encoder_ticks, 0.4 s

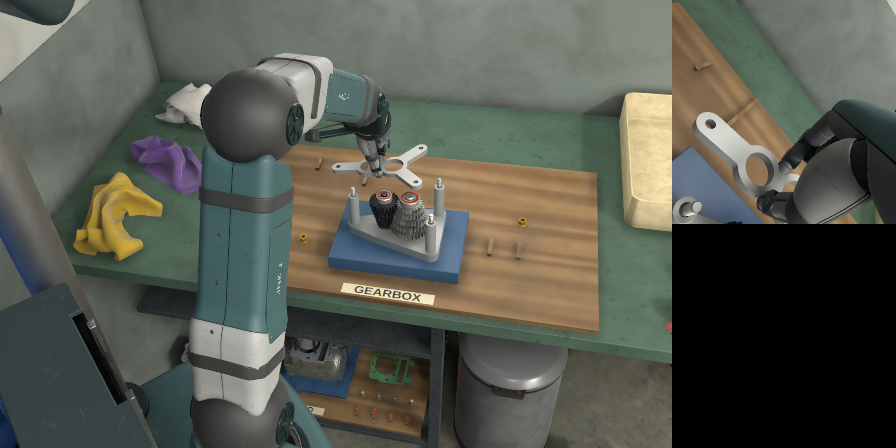R joints -37 18 107 17 -12, 509 349 153, 10 -8 -99, 69 72 1, 7, tips 16 32 124, 15 64 125, 6 44 63. Torso joints 540. Base. Camera -69 -478 930, 37 64 -67, 83 -55 -7
1627,2255,3266,2238,1914,7,16,32,124,15,64,125,6,44,63,540,0,0,2048

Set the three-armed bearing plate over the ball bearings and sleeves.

1677,2179,3356,2230,1910,0,18,61,111,21,34,111,6,44,63,540,0,0,2048
